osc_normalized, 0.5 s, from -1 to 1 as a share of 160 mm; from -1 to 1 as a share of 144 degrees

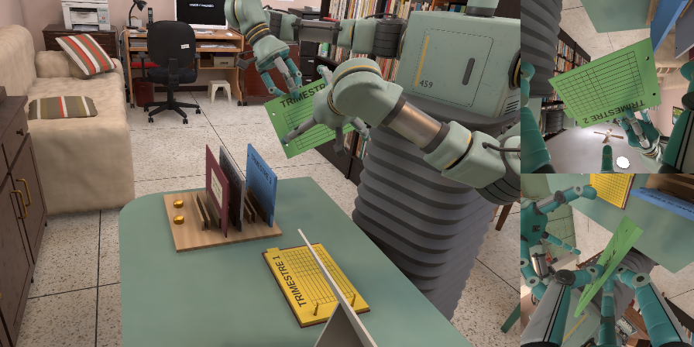R 424 -200 322, -20 65 -73, -55 -69 -47, 2, tips 0 -14 146, 5 4 145, -5 5 144. L 428 -97 300, -50 -71 -50, 83 -24 -49, 142, tips 0 104 131, 90 -52 132, -90 -52 133. Base. Camera 1059 447 567, -57 -68 -46, -78 62 7

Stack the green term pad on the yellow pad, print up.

[-0.026, 0.012, -0.032, 0.004, -0.001, 0.011, 0.71, 0.000, 0.000, 0.000, 0.000, 0.000, 0.000, 0.000, 0.000, 0.000, 0.000, 0.000, 0.000, 0.000, 0.000, 0.000, -1.00, 0.000, 0.000, 0.000, 0.000, 0.000, 0.000, 0.000, 0.000, 0.000, 0.000, 0.000, 0.000]
